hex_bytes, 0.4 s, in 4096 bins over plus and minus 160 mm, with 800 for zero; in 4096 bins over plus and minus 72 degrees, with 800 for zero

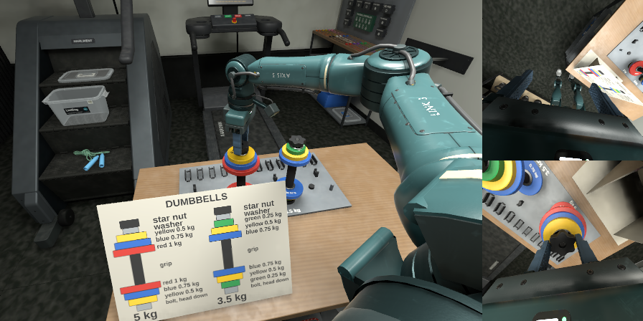R 0 388 554, -1 100 1, -32 1 -95, 48. L -451 162 225, 0 100 0, 81 0 59, 110. Base. Head -36 39. Camera 658, 0 63 78, 100 0 0

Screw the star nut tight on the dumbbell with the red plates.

8008008007FE80380477C800800800800800800000800800800800800
